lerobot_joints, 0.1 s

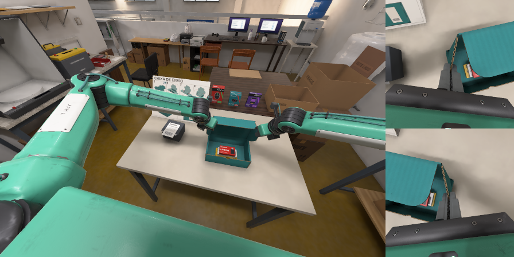R joints 102 48 -117 111 69 -50 47, 625 -203 184, 42 18 -89, 42 -91 1, 2. L joints 92 30 -104 108 61 -64 65, 615 55 182, 43 -15 -89, -36 -93 -2, 2. Torso joints 747. Base. Camera 132 19 678, 67 16 -73, 24 -97 0
{"right_j1.pos": 101.8, "right_j2.pos": 48.0, "right_j3.pos": -117.1, "right_j4.pos": 111.0, "right_j5.pos": 69.3, "right_j6.pos": -49.8, "right_j7.pos": 46.9, "right_grip.pos": 2, "left_j1.pos": 91.6, "left_j2.pos": 30.2, "left_j3.pos": -103.9, "left_j4.pos": 107.9, "left_j5.pos": 61.3, "left_j6.pos": -64.5, "left_j7.pos": 65.4, "left_grip.pos": 2, "t1.pos": 746.7, "forward.pos": 0.0, "left.pos": 0.0, "turn_left.pos": 0.0}

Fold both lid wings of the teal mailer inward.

{"right_j1.pos": 99.8, "right_j2.pos": 46.7, "right_j3.pos": -116.4, "right_j4.pos": 113.4, "right_j5.pos": 60.8, "right_j6.pos": -53.5, "right_j7.pos": 63.0, "right_grip.pos": 0, "left_j1.pos": 90.7, "left_j2.pos": 27.4, "left_j3.pos": -104.3, "left_j4.pos": 108.6, "left_j5.pos": 56.9, "left_j6.pos": -68.8, "left_j7.pos": 78.0, "left_grip.pos": 0, "t1.pos": 749.4, "forward.pos": 0.0, "left.pos": 0.1, "turn_left.pos": 0.0}
